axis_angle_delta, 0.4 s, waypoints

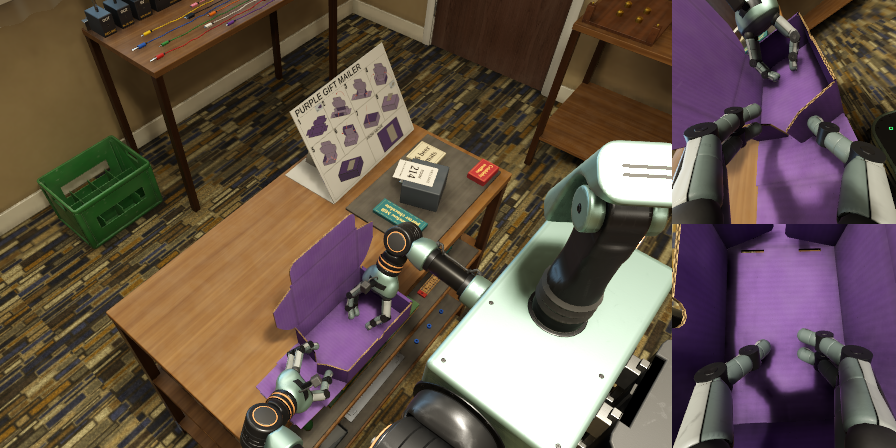R 422 -116 844, 3 53 -85, 100 1 4, 29, tips 0 -23 145, 12 23 147, -12 22 146. L 407 53 886, 21 -87 -45, -82 10 -56, 51, tips 0 35 145, 12 -33 147, -12 -33 147. Base. Camera 18 430 2010, 43 -48 -77, -74 -67 0

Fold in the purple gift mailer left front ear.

right position: -0.3 -0.1 -1.3; rotation: 0.06 1.00 0.00 2.1; gripper: 3.6; thumb: 0.0 0.0 0.0; index: 0.0 0.1 0.0; middle: 0.0 1.4 0.5
left position: -0.6 -6.1 0.3; rotation: -0.25 -0.43 -0.87 19.9; gripper: 4.9; thumb: 0.0 -0.2 0.0; index: 0.0 0.0 0.0; middle: 0.0 -0.1 0.0
base: 0.0 0.0 0.0
